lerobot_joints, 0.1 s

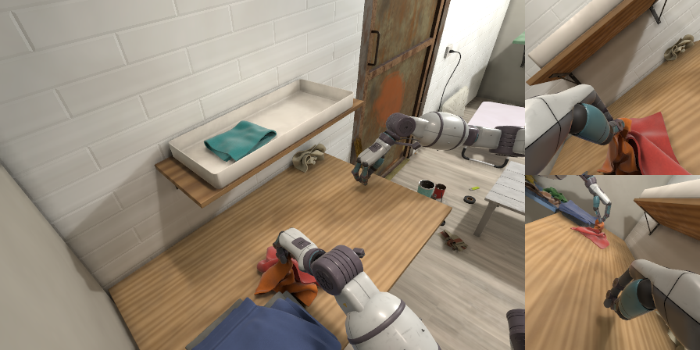R joints 55 55 -17 106 77 -62 -23, 727 -336 63, 15 11 -98, 70 69 18, 0, tips 21 66 148, 33 59 152, 5 61 153. L joints 73 32 -30 97 45 -57 -1, 892 146 117, 36 -14 -92, -77 51 -38, 0, tips 43 -62 148, 25 -69 154, 7 -57 149. Torso joints 373. Base. Camera 689 638 844, 36 -71 -61, -92 -37 -11
{"right_j1.pos": 54.5, "right_j2.pos": 55.3, "right_j3.pos": -17.0, "right_j4.pos": 106.0, "right_j5.pos": 77.0, "right_j6.pos": -62.0, "right_j7.pos": -23.2, "right_grip.pos": 0, "right_thumb_x.pos": 20.5, "right_thumb_y.pos": 65.8, "right_thumb_z.pos": 147.8, "right_index_x.pos": 33.4, "right_index_y.pos": 59.3, "right_index_z.pos": 151.9, "right_middle_x.pos": 5.1, "right_middle_y.pos": 61.4, "right_middle_z.pos": 153.1, "left_j1.pos": 72.6, "left_j2.pos": 32.1, "left_j3.pos": -29.8, "left_j4.pos": 97.3, "left_j5.pos": 44.9, "left_j6.pos": -57.3, "left_j7.pos": -0.6, "left_grip.pos": 0, "left_thumb_x.pos": 43.3, "left_thumb_y.pos": -62.1, "left_thumb_z.pos": 147.7, "left_index_x.pos": 24.5, "left_index_y.pos": -69.1, "left_index_z.pos": 154.2, "left_middle_x.pos": 6.5, "left_middle_y.pos": -56.7, "left_middle_z.pos": 149.3, "t1.pos": 373.3, "forward.pos": 0.0, "left.pos": 0.0, "turn_left.pos": 0.0}

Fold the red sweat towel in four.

{"right_j1.pos": 54.5, "right_j2.pos": 55.3, "right_j3.pos": -17.0, "right_j4.pos": 106.0, "right_j5.pos": 76.9, "right_j6.pos": -62.0, "right_j7.pos": -23.2, "right_grip.pos": 0, "right_thumb_x.pos": 23.9, "right_thumb_y.pos": 75.1, "right_thumb_z.pos": 143.8, "right_index_x.pos": 29.2, "right_index_y.pos": 50.3, "right_index_z.pos": 148.4, "right_middle_x.pos": 6.9, "right_middle_y.pos": 55.9, "right_middle_z.pos": 150.3, "left_j1.pos": 72.6, "left_j2.pos": 32.1, "left_j3.pos": -29.8, "left_j4.pos": 97.3, "left_j5.pos": 44.9, "left_j6.pos": -57.3, "left_j7.pos": -0.6, "left_grip.pos": 0, "left_thumb_x.pos": 26.5, "left_thumb_y.pos": -79.9, "left_thumb_z.pos": 138.8, "left_index_x.pos": 29.1, "left_index_y.pos": -45.8, "left_index_z.pos": 144.1, "left_middle_x.pos": 6.5, "left_middle_y.pos": -56.8, "left_middle_z.pos": 149.4, "t1.pos": 373.3, "forward.pos": -0.1, "left.pos": 0.0, "turn_left.pos": 0.0}
